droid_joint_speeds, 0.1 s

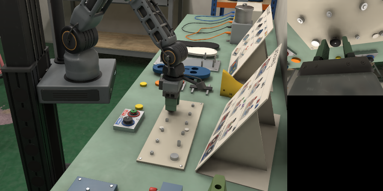R joints 33 30 110 0 40 -17, 421 -233 893, 0 0 -100, -27 -96 0, 40. Torso joints 502. Base. Camera 344 -1276 1469, -2 89 -46, 100 2 -1

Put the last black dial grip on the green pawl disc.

[0.00, 0.06, 0.01, 0.00, -0.07, 0.00, 0.58, 0.000, 0.000, 0.000, 0.00]
